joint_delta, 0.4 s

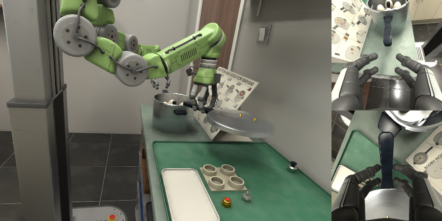R joints -14 -14 64 69 101 165 80, 470 -111 163, 1 -5 -100, 79 61 -2, 26, tips 18 -21 145, 18 22 146, -18 23 146, -18 -23 146. L joints 52 0 66 21 114 -165 30, 405 386 126, 12 -73 -67, -99 -2 -15, 40, tips 18 28 147, 18 -28 146, -18 -28 146, -18 28 146. Torso joints 799. Base. Camera 163 -843 409, 21 92 -33, 98 -19 10

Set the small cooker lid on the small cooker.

R335518573402489502875485t500537478i500449464m500448464r500551464 L500499500502500500501501t500500500i500500500m500500500r500500500 B500500500
